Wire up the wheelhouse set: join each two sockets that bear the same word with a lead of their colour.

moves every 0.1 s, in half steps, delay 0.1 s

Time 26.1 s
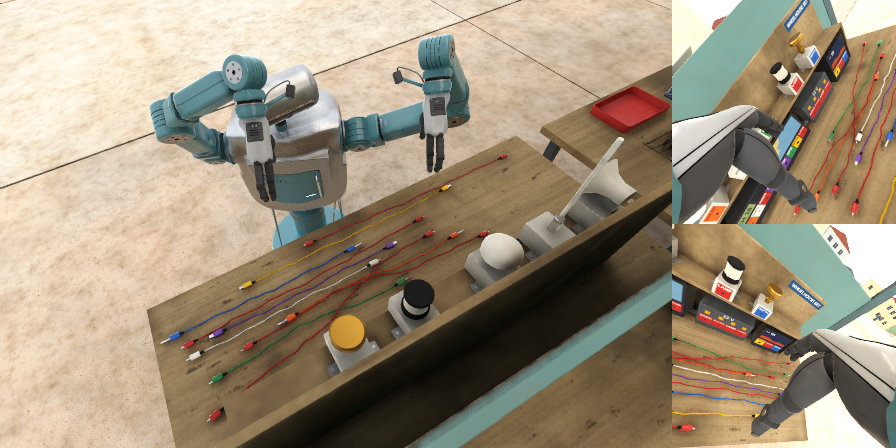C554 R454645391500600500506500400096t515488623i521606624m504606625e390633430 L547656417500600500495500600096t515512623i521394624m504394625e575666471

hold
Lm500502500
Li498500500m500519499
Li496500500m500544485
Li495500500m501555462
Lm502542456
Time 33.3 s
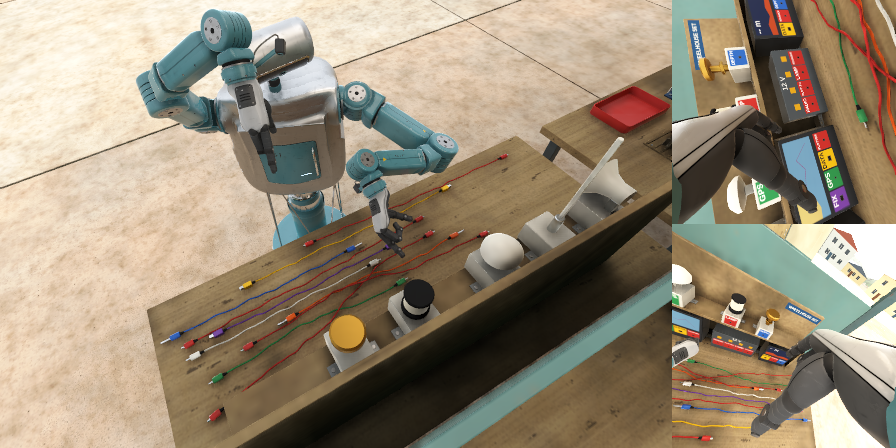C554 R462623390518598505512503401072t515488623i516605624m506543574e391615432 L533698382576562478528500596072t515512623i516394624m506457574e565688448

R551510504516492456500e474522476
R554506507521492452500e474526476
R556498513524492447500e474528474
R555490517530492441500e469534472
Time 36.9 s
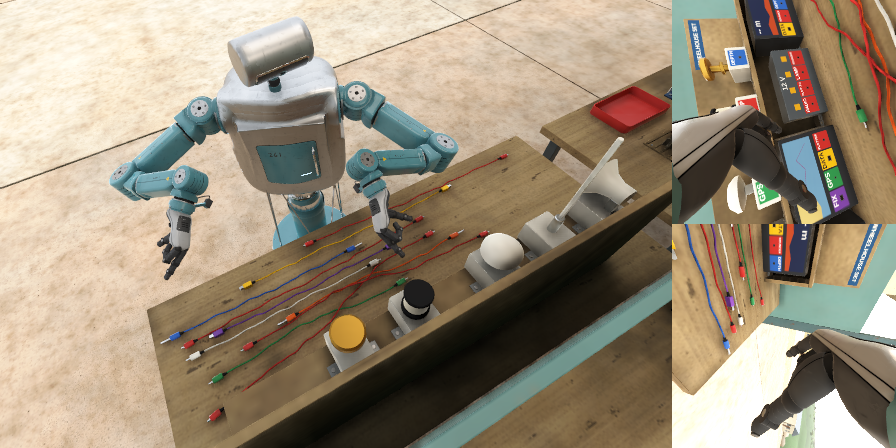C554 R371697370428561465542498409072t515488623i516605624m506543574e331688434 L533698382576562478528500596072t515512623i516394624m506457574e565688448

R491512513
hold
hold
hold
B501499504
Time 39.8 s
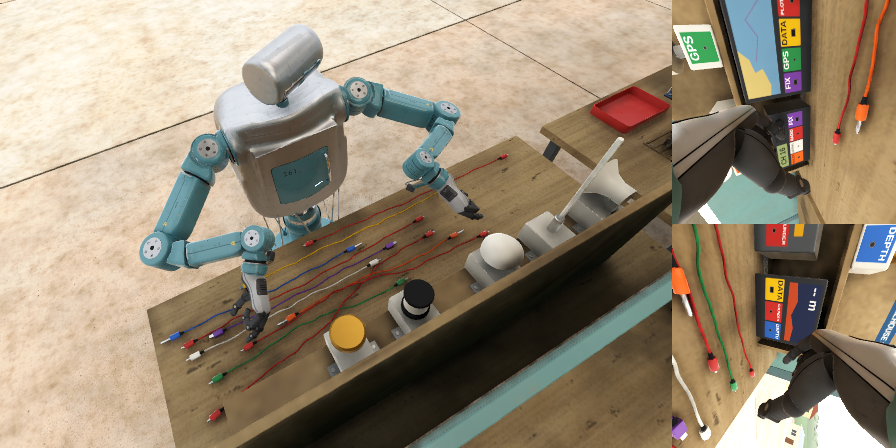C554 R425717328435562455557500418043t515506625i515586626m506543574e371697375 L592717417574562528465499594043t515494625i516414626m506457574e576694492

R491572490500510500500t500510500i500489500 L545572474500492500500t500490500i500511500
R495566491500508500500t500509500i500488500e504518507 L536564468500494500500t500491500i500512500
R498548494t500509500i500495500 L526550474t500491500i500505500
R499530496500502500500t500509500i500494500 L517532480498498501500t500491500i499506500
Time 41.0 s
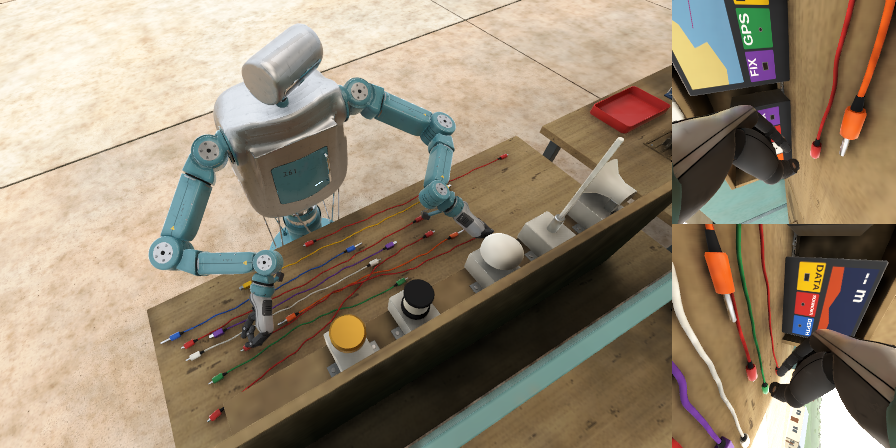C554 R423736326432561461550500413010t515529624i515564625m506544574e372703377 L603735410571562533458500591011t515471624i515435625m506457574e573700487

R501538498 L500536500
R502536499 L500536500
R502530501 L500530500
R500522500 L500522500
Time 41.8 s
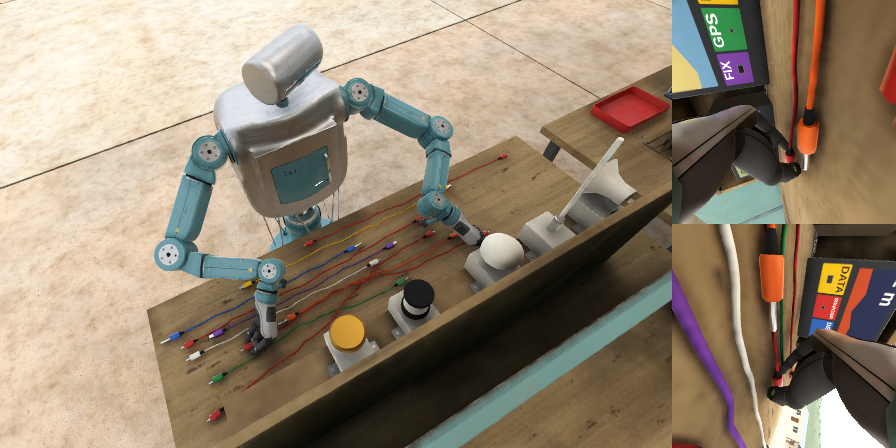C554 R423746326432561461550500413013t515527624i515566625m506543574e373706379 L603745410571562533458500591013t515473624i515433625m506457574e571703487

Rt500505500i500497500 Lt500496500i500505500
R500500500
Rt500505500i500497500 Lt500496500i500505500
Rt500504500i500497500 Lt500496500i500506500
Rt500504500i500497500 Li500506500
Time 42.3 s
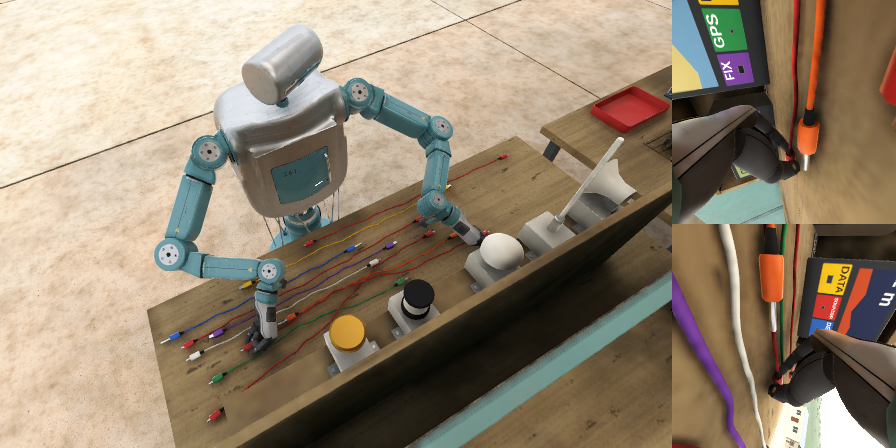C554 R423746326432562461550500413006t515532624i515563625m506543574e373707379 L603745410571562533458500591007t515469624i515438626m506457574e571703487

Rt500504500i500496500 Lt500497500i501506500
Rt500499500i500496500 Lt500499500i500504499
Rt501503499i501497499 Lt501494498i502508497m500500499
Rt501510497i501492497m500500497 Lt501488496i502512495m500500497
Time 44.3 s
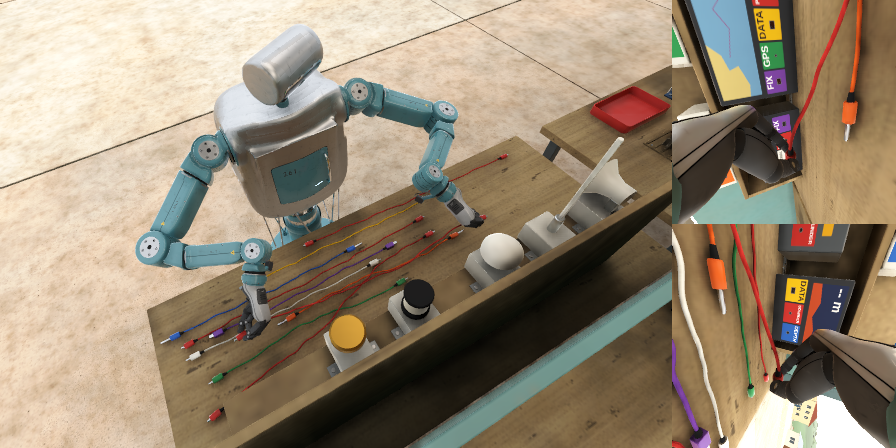C554 R424723329442561447567500426002t515536624i516560625m506545563e362694378 L594723414577561517479500598004t515468624i516442625m506455563e577691499

R499436517500468500500 L457438523500530500500t501488497i502512496
R498438515500470500500 L459438523500530500500t501487496i502513495
R499448511500476500500 L466446519500526500500t502485496i503514495
R498464509500482500500 L477464513501518502500m500500499
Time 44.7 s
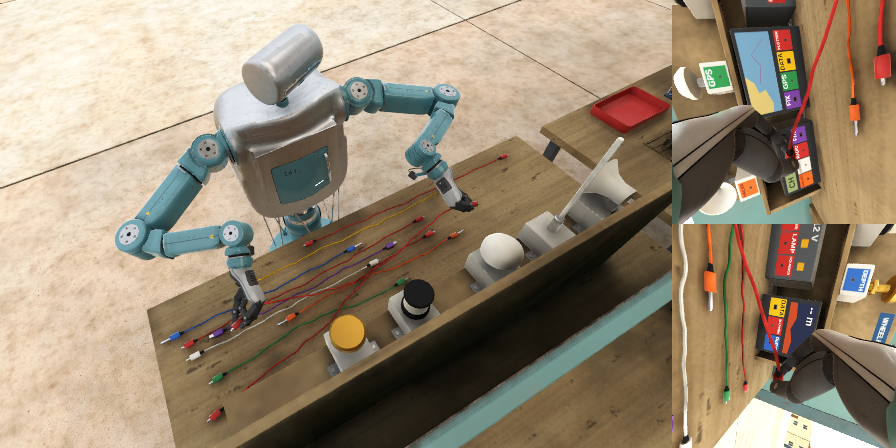C554 R424709332455561435582500443002t515536624i516560625m506545562e353685381 L585709418579561499501500600003t515467624i516442625m506455563e578682509

R499480504500490500500 L487482506501510502500t501488497i502512496
R501492502 L496492501t501493498i500508498
Lt501495498i500507498
Lm500500501
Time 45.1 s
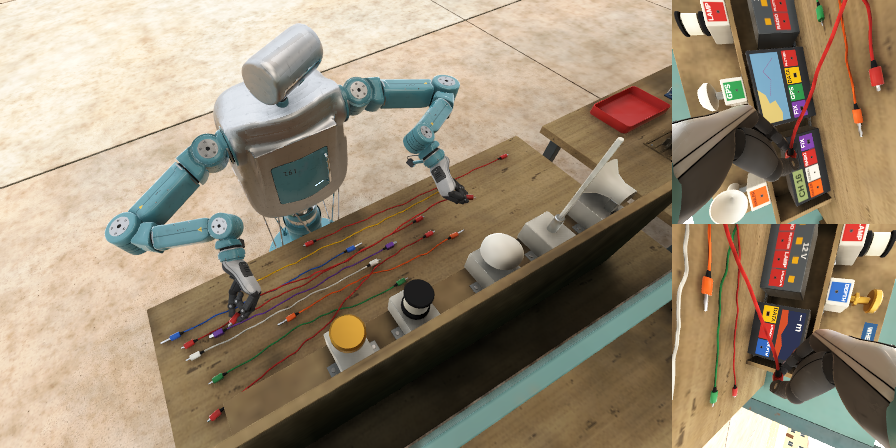C554 R424705333459561432586500449002t515536624i516560625m506545562e351684382 L582705419579562494508500600004t515467624i516441626m506455562e578681511

hold
Li501507498
hold
hold
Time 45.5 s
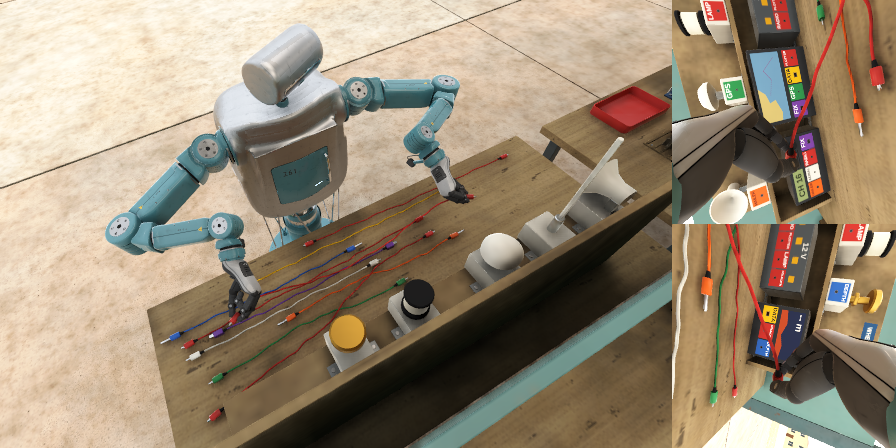C554 R424705333459561432586500448002t515536624i516560625m506545562e351684382 L582705419579562494507500600004t516467624i516442626m506455563e578681511

hold
hold
hold
hold
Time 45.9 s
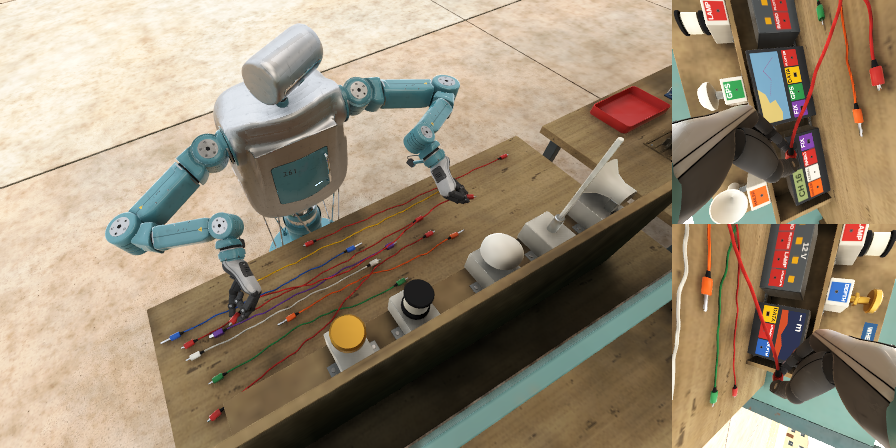C554 R424705333459561432586500448002t515536624i516560625m506545562e351684382 L582705419579562494507500600004t516467624i516442626m506455563e578681511

hold
hold
hold
hold
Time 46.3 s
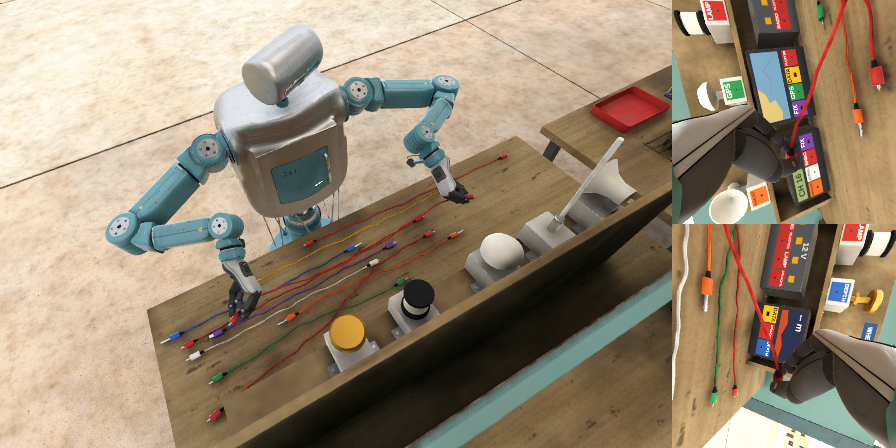C554 R424705333459561432586500448002t515536624i516560625m506545562e351684382 L582705419579562494507500600004t516467624i516442626m506455563e578681511

hold
hold
hold
hold
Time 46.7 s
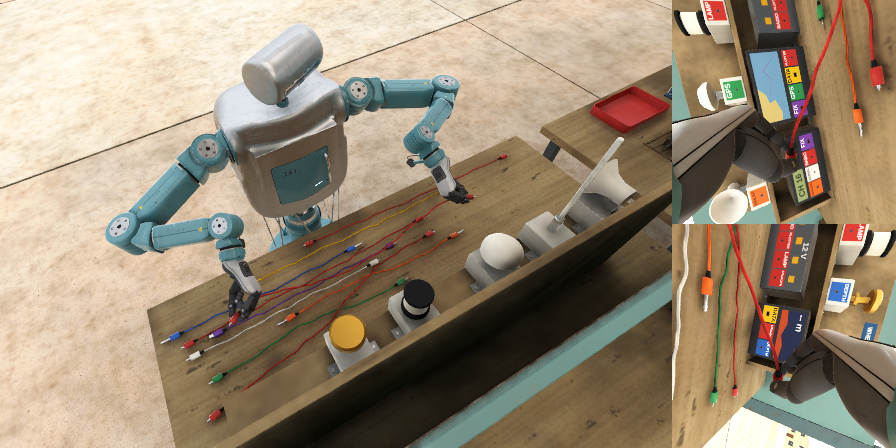C554 R424705333459561432586500448002t515536624i516560625m506545562e351684382 L582705419579562494507500600004t516467624i516442626m506455563e578681511

hold
hold
hold
hold
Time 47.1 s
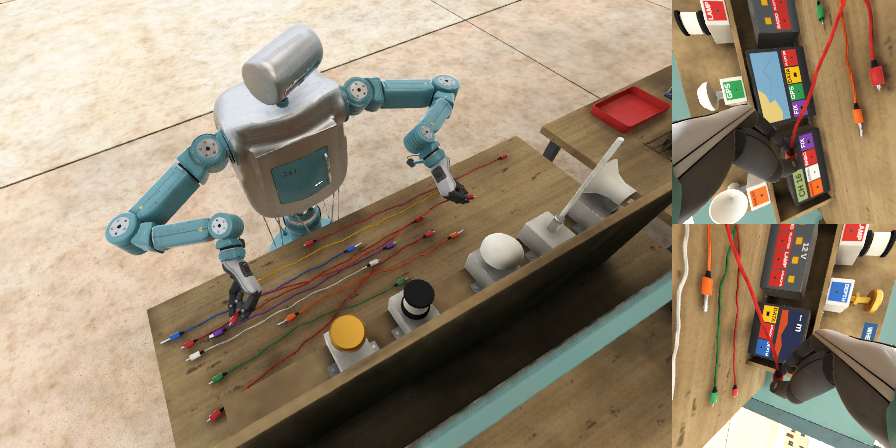C554 R424705333459561432586500448002t515536624i516560625m506545562e351684382 L582705419579562494507500600004t516467624i516442626m506455563e578681511

hold
hold
hold
hold
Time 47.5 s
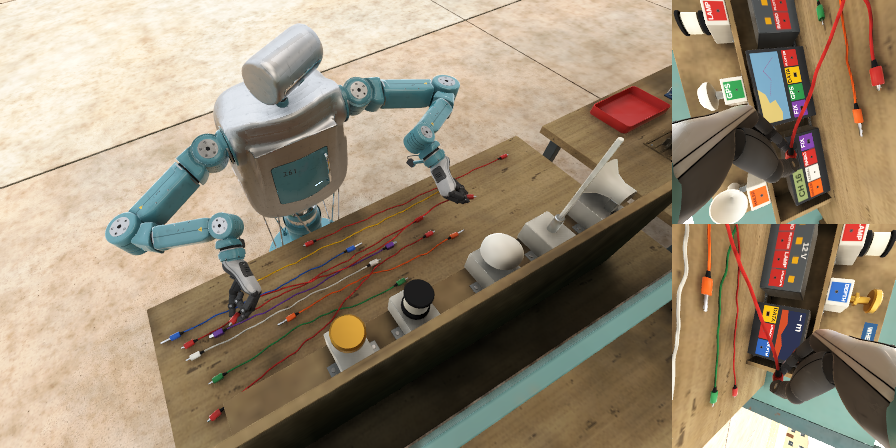C554 R424705333459561432586500448002t515536624i516560625m506545562e351684382 L582705419579562494507500600004t516467624i516442626m506455563e578681511

L498500499
R502502499500496500500 L487502491500504500500
R504506499502492499500 L474506483500508500500
R504510499502484499500 L450510467500514500500
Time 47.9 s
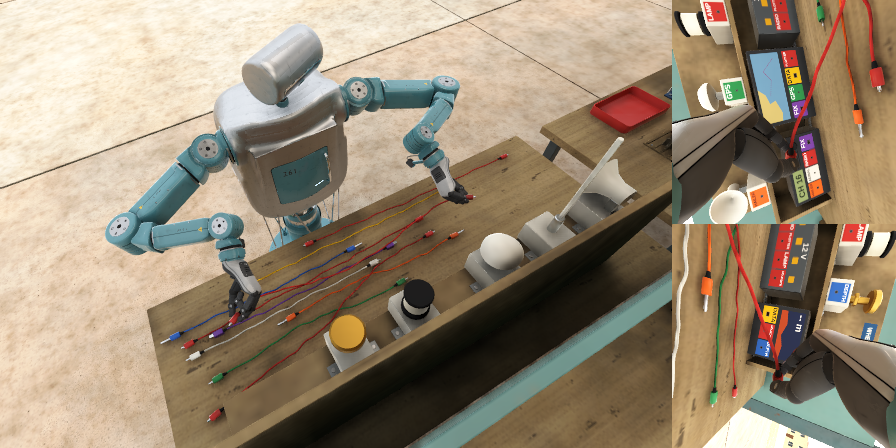C554 R424706333461561432587500450002t515536624i516560625m506545562e351683383 L581706418578562493509500600004t516467624i516442626m506455563e578682508

R506514498500480500500 L432514453501520502500
R508518500500476500500 L419516447501524502500
R510518499502474499500 L415518444501526502500e494532431
R510518499502474499500 L413518447500528500500e488530431
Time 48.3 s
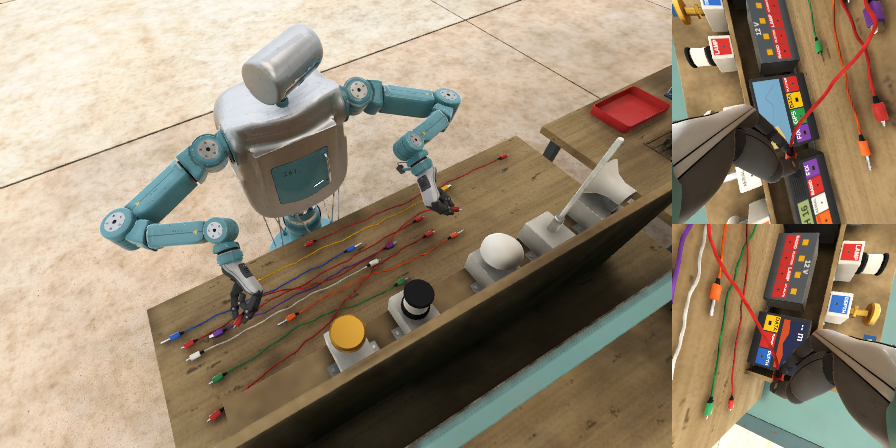C554 R426709332471562427593500464002t515536624i516560625m506545562e346681386 L566709407576562482524500597004t516468624i516442626m506455563e577689495

R508518500500474500500 L411518447500526500500e486528431
R508518500500474500500 L412518449501526502500e479530431
R508518498502474499500 L412518449501526502500e476530432
R510520497502476499500 L412518449501526502500e472528435
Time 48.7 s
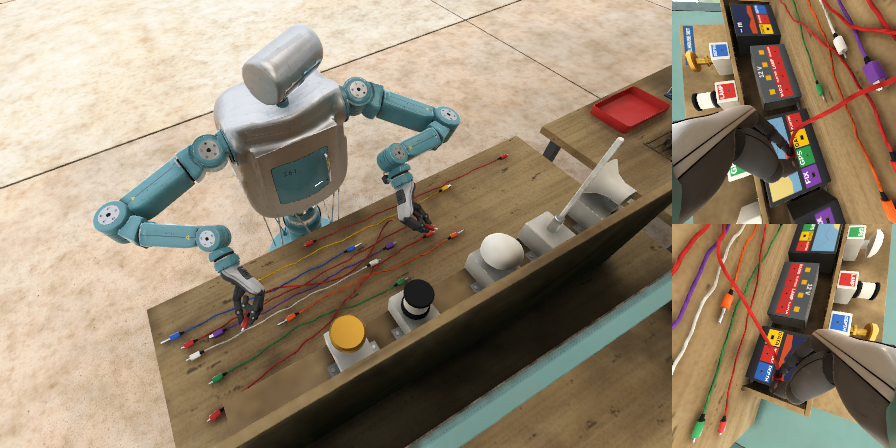C554 R429713332485562423598501482002t515536624i516560625m506545562e342679390 L547713395571563468542499591004t516468624i516442626m506455563e573696480

R510518497501476498500 L413518447501526502500e468524434
R510518499500476500500 L413518447501526502500e466520435
R508518500500476500500 L413518447501524502500
R510520497502476499500 L413518447501524502500
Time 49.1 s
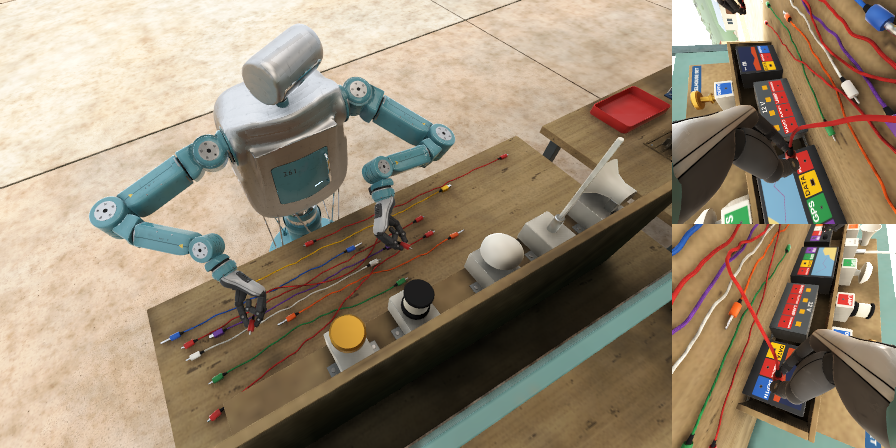C554 R432717332499563422600501500002t515536624i516560625m506545562e340677392 L528717384563564456558499581004t516468624i516442626m506455563e566701466

R510520497502476499500 L413518447501524502500
R510518497500478500500 L415518446501524502500t500493498i501508497
R510518497500478500500 L415518446501524502500t500492498i501509497
R510518497502478499500 L415518444501524502500t500490497i501510496
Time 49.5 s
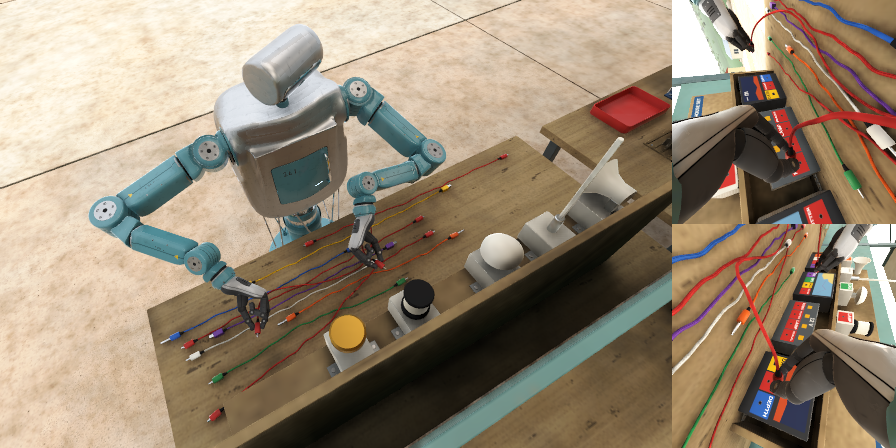C554 R434721331512563423599500516002t515536624i516560625m506545562e340678392 L510721371554565446571499570004t515468624i516442625m506455563e556704454

R511518495502476499500 L418520443501524502500t501488497i502512496
R514522485500476500500 L427522438501524502500t501487496i502513495m500500499e456494457
R520526475500478500500 L440524432501524502500t502485496i503514495e459488460
R526530461500478500500 L456528423500522500500e462488463
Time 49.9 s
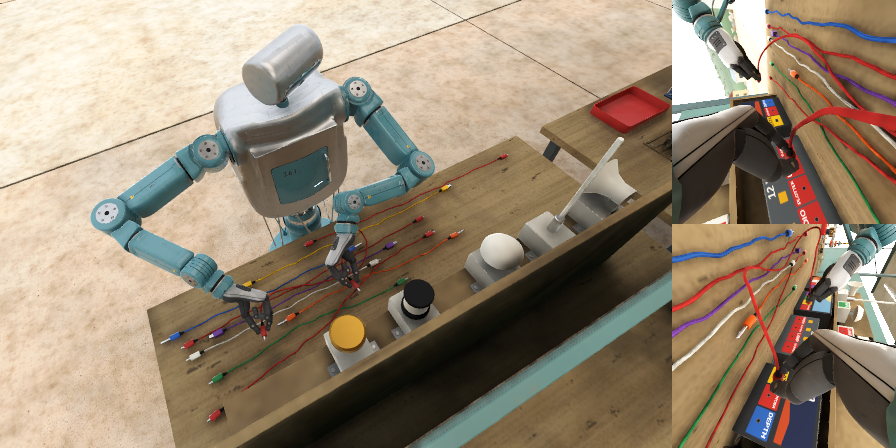C554 R437725329525564427594500533002t515536624i516560625m506545562e343680389 L493725358543566438582499557004t515467624i516443625m507455563e546703444

R531532451500480500500 L470534419501522502500e462488463
R534532446500482500500 L482534418501518502500i501515494e461484466
R533530450500486500500 L487530422499514502500e459482466
R524522462500490500500 L493522442498510501500
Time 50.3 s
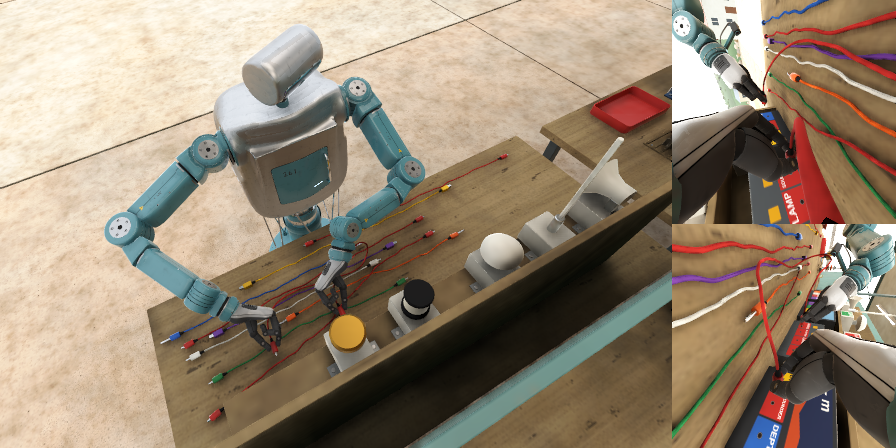C554 R444732319535564432589500545002t515536624i516560625m506545562e354688382 L486732341534566433589499545003t515467624i516442625m507455562e537699436

R515516475 L497514463
R507506488 L501506483500502500500
Lt502490497i502510497
Lt502494498i501506498
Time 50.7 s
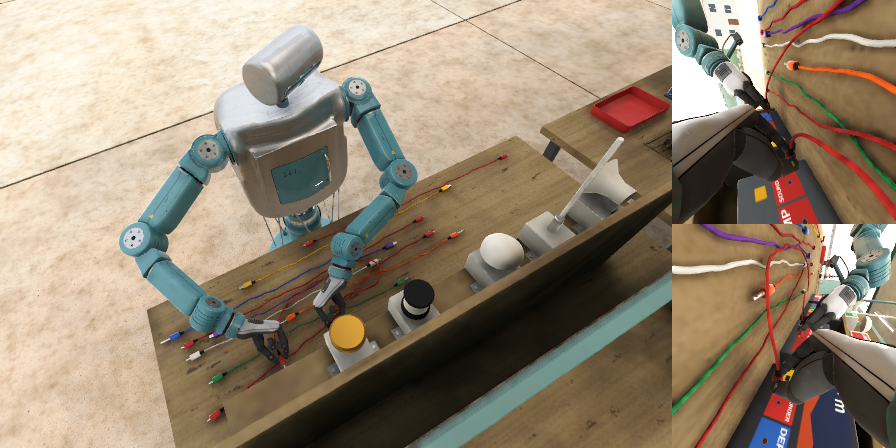C554 R447735314537564433588500548002t515536624i516560625m506545562e357691380 L485735334532566432591500542003t515467624i516442625m507455562e534698433

Lm500500501
hold
R502500493 L503500495498498501500
R508500485 L506500486498496501500
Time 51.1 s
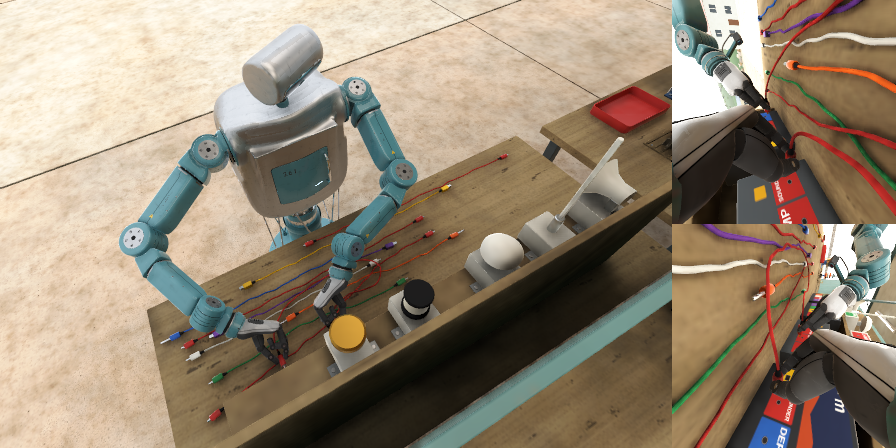C554 R447735314537564433588500548002t515536624i516560625m506545562e358691380 L485735334531566432591500542004t516468624i516442625m507455563e534698433

R515500475498500499500 L512502476498494499500
R518500468 L516502468497492497500
R517498466 L518500468497492497500
R516498470498502501500e529500485 L514500471498494499500e484484488
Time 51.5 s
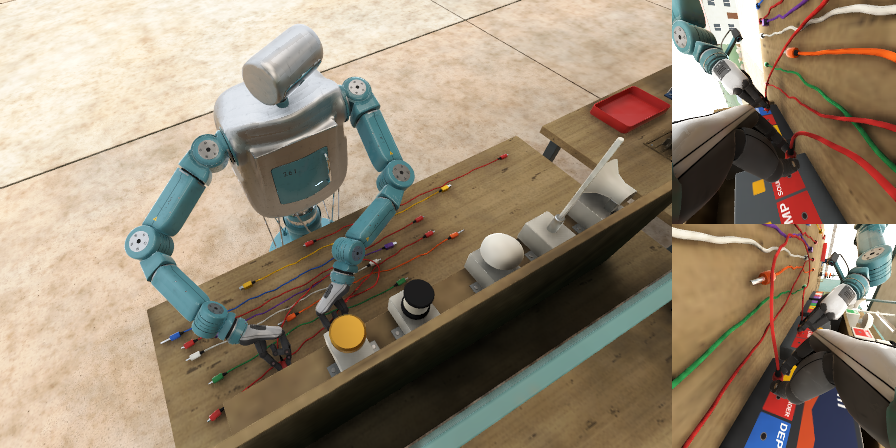C554 R450735308538563432588500548002t515536624i516560625m506545562e364693377 L488735328535564432589500546004t516468624i516442625m507455563e530697431

R512500476e523498487 L514500477e488480489
R508500479e520502490 L511498482e493480490
R506500486e515504494 L509500487e494488493
R505498488t501513496e509502495 L509500489t500493498i501507498e494492495
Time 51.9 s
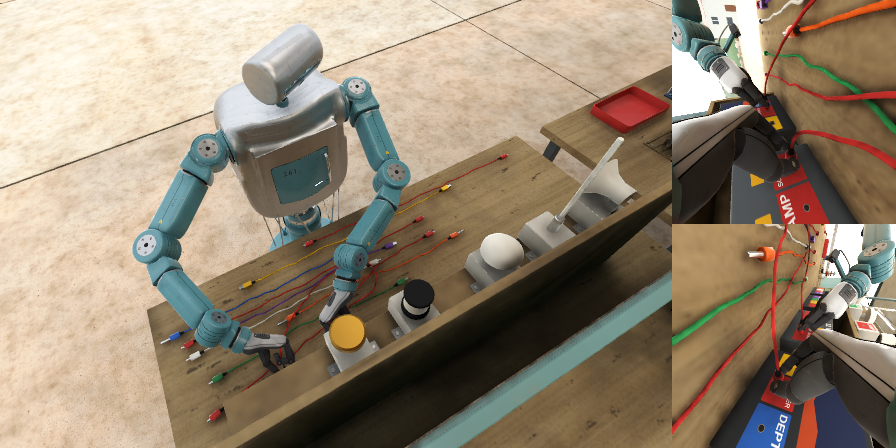C554 R453735304537563432588500548002t515536624i516560625m506545562e368693375 L490735324537564432588500548004t517467624i516442625m507455563e528694429

Re506500498 Lt499491498i501508498
R502500491 Lt499490497i502510497
Lt499489497i502512496
Lt499487496i502514495
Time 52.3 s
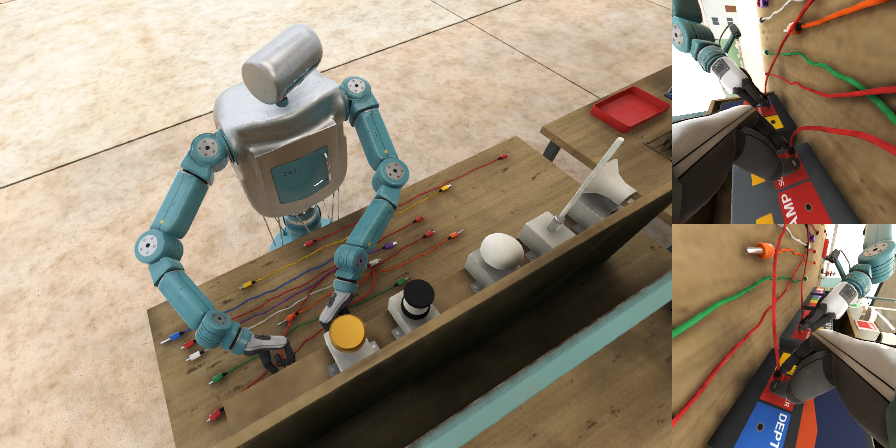C554 R453735303537563432588500548002t516536624i516560625m506545562e368693375 L490734324537564432588500548003t517467624i516442626m507455563e528693429

Lt499486495i502515494
Rt501516494i503482493m500500501 Lt499482494i503518493
R502500491499500498500t502526488i505473487 L509504495500504500500t500473488i505527486
R501500489499498498500t503529486i506470485 L511502495500510500500t501470486i505530484
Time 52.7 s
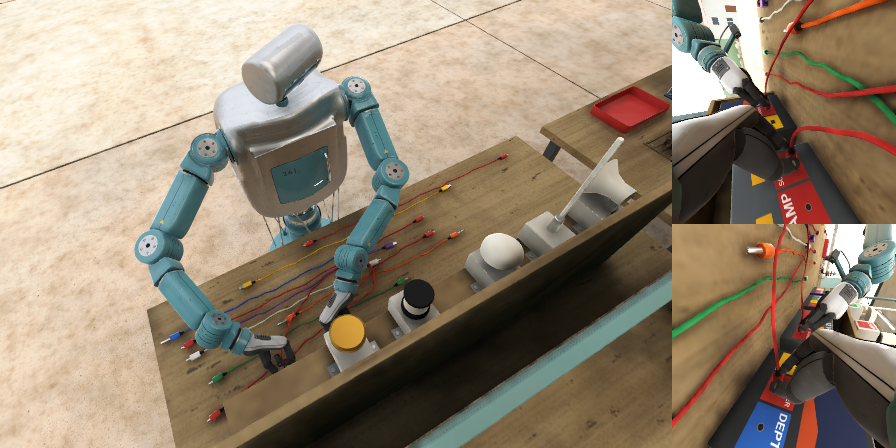C554 R453735303537563432588500548001t516536624i516560625m506545563e368693375 L490734324536564432588500547003t517467624i517443625m507455563e528693429

R502500487498496501500t503530486 L514502492499510498500t501469486i505531484
R504502484498496501500 L516502489499506498500
R505500482t502529487m500500499 L517502487500504500500m500500499
R504500480499498498500 L518502484500504500500
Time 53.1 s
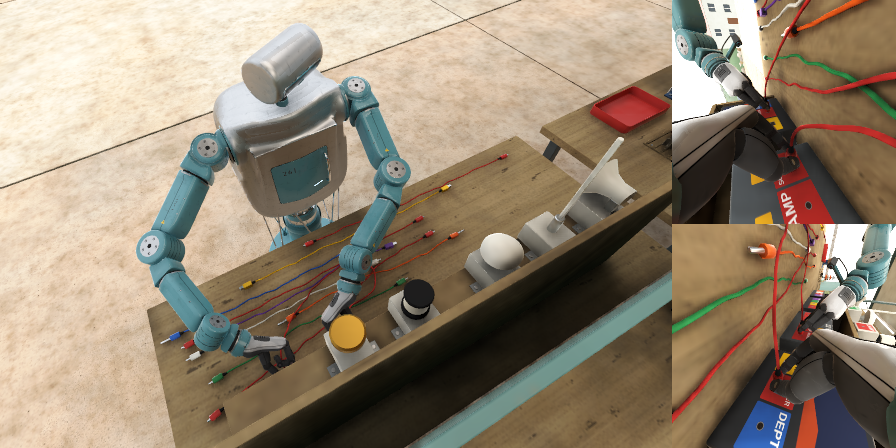C554 R453735303539563433586500551001t516537624i516560625m506545563e370694374 L491734323532564430591500542002t517466623i516443625m507455563e529691429

R506500477498496499500 L520502482499504498500
R507500475 L521502479498504499500
R506500477500500500500t503530485
hold
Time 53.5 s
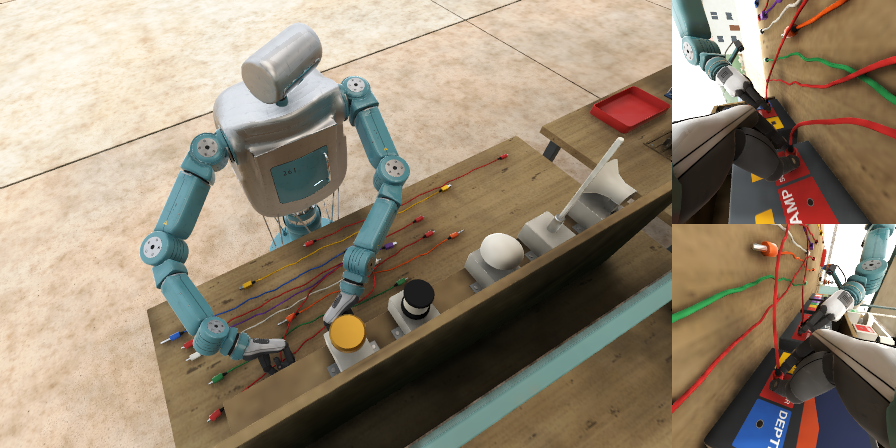C554 R454735302542563434585500553000t517537624i516560625m506545562e372695373 L492734322529564429592501538002t519465623i516442625m507455562e528691428

R503500482 L517502487
hold
hold
R503502489498506499500t500515494i502484494 L512504492501492498500t500485494i503517493
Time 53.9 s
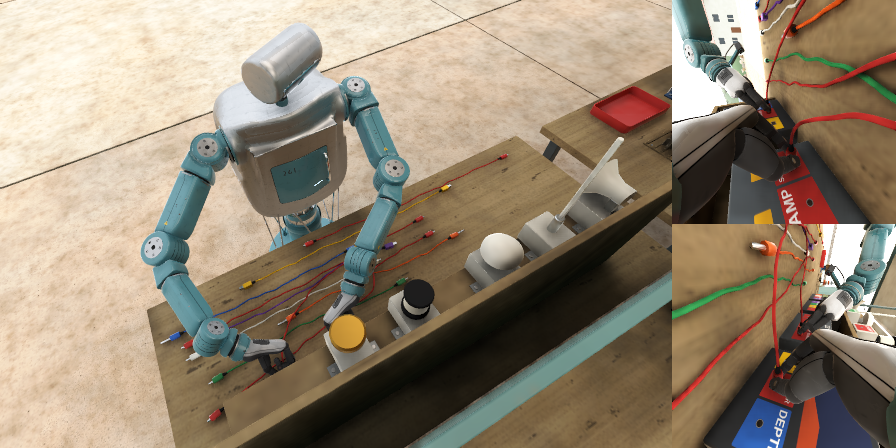C554 R454735302541563435585500553000t518538623i516561625m506545562e372695373 L492734322529564429593501538001t519465623i516442625m507455562e528691428

R502502493498510499500t499500500i500499500 L507504494499484498500t499500500i500501500e499496498
R503502497498510501500t500499500i500501500 L503504497499484498500t500501500i500499500
R504502499500508500500t500499500i500501500 L501504498500486500500t500501500i499499500
Rt500498500i500501500 L500504500t500502500i499499500
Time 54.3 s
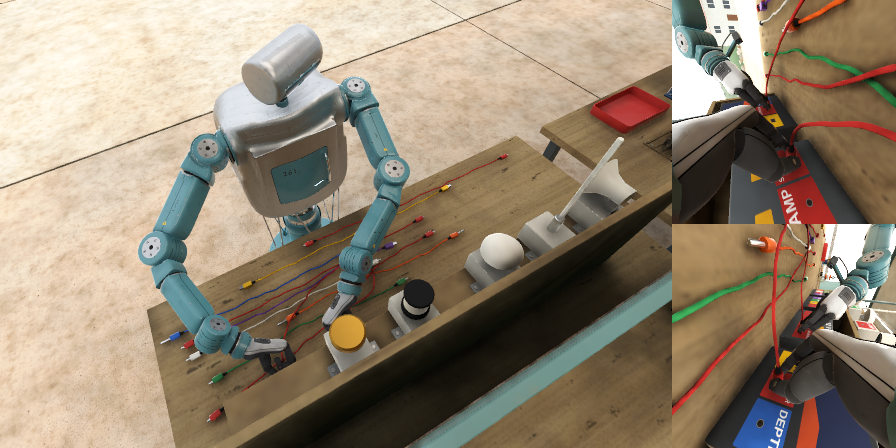C554 R454735301538563432587500549003t518536624i516563625m506545562e370694374 L492734322535564431589500546005t519467623i516439626m507455562e528691428

R499498502t500498500i500502500 L499500502t500503500i500499499
R497492509t500497500i500504500 L497494509t499506500i500494499m500501504
R491486517i500502500 L495486518t497504501i499494499
R482474530500502500500i501500500 L494472537500498500500m500501508
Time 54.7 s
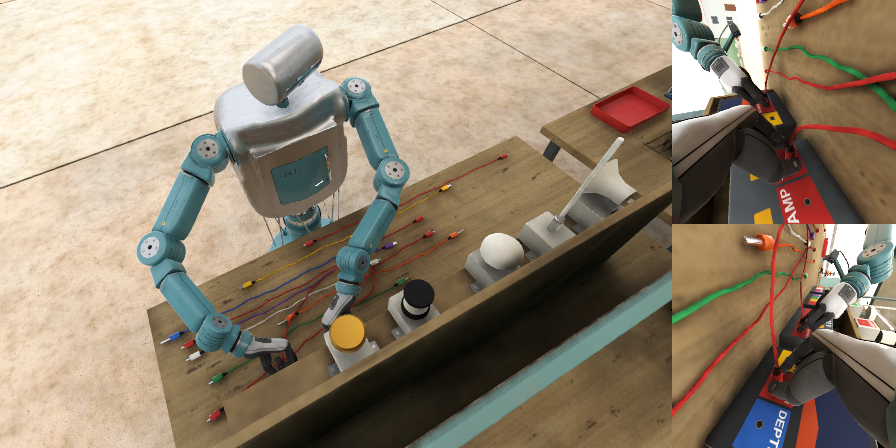C554 R453734303537563432588500548007t518533624i516566625m506545562e367693375 L492734323537564432588500548010t518471624i516436625m507456564e530691429

R475464543500504500500t499496500i500499500m500499505 L498462555500496500500i499499500m500500504
R470456553500506500500t498496501i499500500m500499506e438456525 L507456571498496501500t499500500m500500503
R467454556500506500500m500500506 L518456580500494500500m500500502
R465454558500508500500m500500503 L528454588500492500500
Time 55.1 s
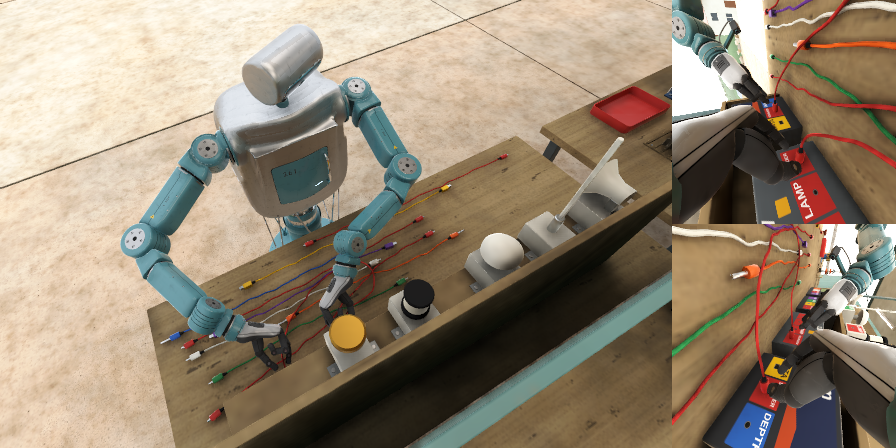C554 R448726312535562430589500545011t517529624i515566625m506544567e355685380 L492726336539563433587500550013t516472624i515433625m507457570e542691435

R465454558500508500500t499499500m500500502 L533456590500492500500m500500502
R465454558500508500500m500500502 L536456594500490500500m500500502
R467454556502510499500m500500502 L536456594502490499500m500500502e559482545
R467458551502510499500m500500502 L538458591502490499500m499500502
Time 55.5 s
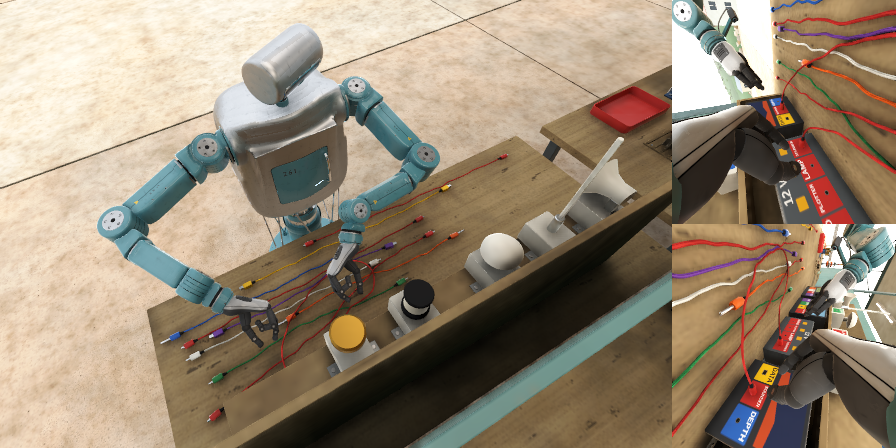C554 R440716324530562428592501539012t516528624i515566625m507544570e343677388 L499716355543563435583501556012t516472624i515433625m507457572e556690446

R469462549500510500500m500500502 L543462587502492499500m499500502
R474470539500510500500m500500502 L556470582502490499500
R479478527500510500500m500500502 L568478576502490499500
R484488515500510500500m500500502 L579488568502490499500
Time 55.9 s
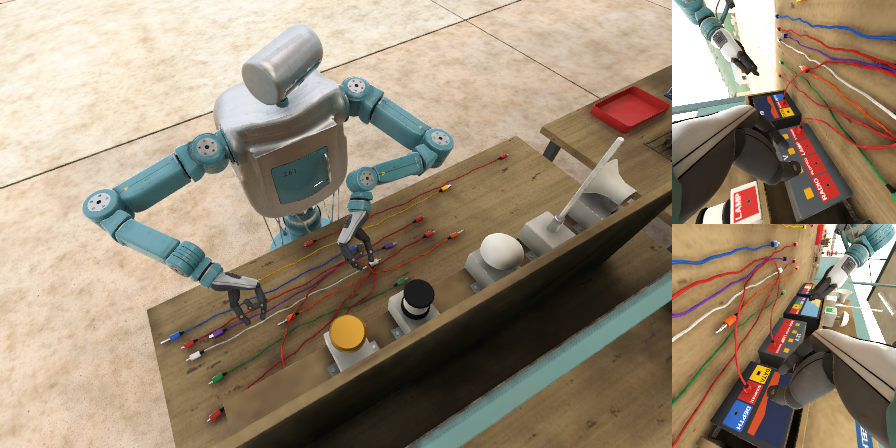C554 R433709334525562426595500532012t515528624i515566625m507543572e337671396 L509708374547563438579500561012t516472624i515433625m506457574e567687459

R486494510500512500500 L585494562502488499500
R488496508500512500500 L592498556502488499500e545480595
R487496506500512500500 L593498554500488500500e539476603
R489496505500512500500 L595498553499488498500
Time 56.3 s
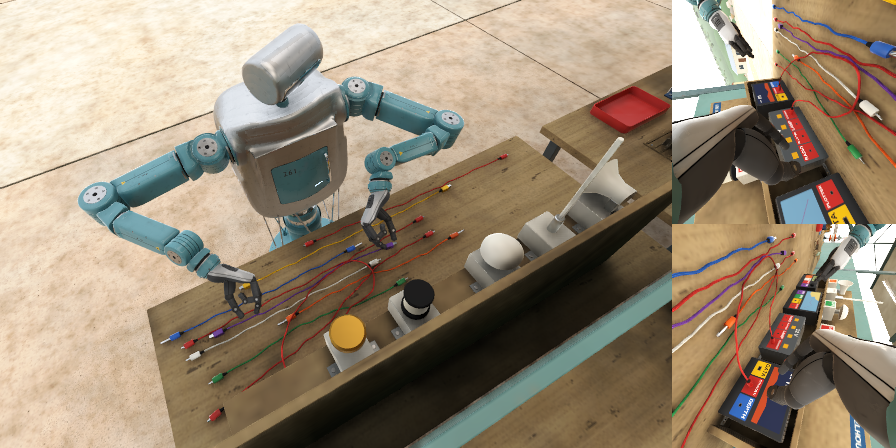C554 R430707336518562424597500524012t515528624i515566625m507543574e335669398 L528707387552563443574500567012t516472624i515433625m506457574e576683479

R489498505500512500500 L595496553499490498500
R489498505500512500500 L593498554502490499500
R489498505500512500500 L592496556502488499500
R489496505500512500500 L589498561500488500500
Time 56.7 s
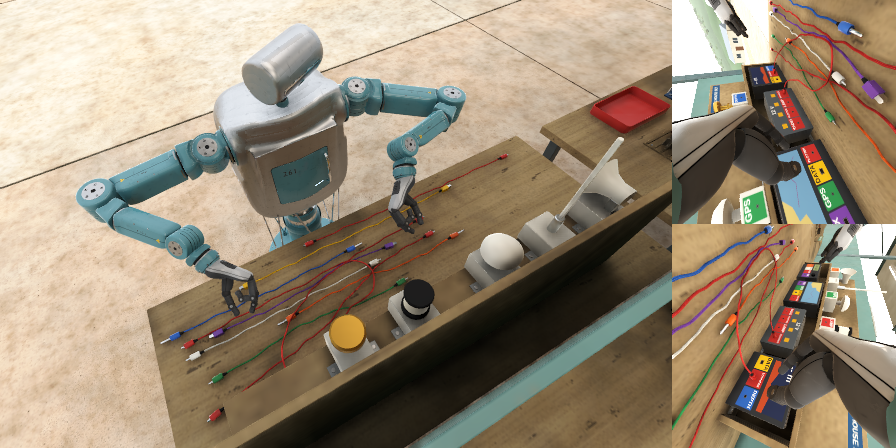C554 R427706337512562422599500515012t515528624i515566625m507543574e334668400 L548706399557563447569500573012t516472624i515433625m506457574e579678502

R487496504500512500500 L586498566500488500500
R489496505500512500500 L581496570500490500500
R491498505500512500500 L574496568500490500500
R492498502500508500500 L557498552500492500500
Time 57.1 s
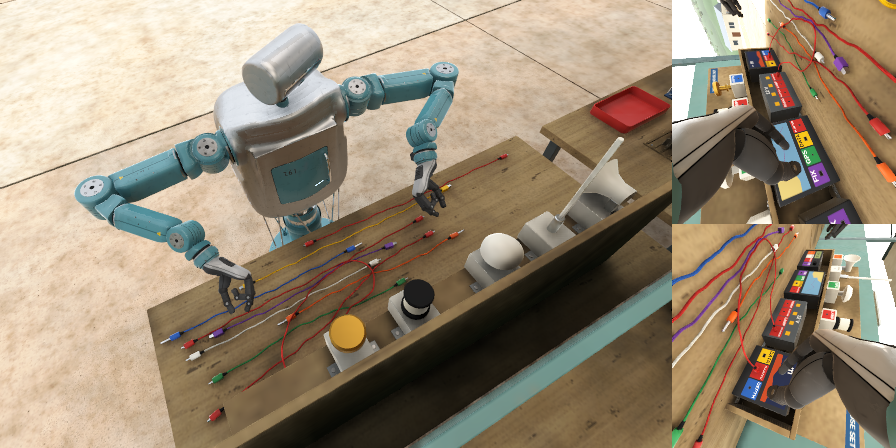C554 R425706338505562422600500506012t515528624i515566625m507543574e333668401 L566706413560563451563500578012t516472624i515433625m506457574e574670525

R494498502500506500500 L536500531500494500500
L519500513
hold
hold
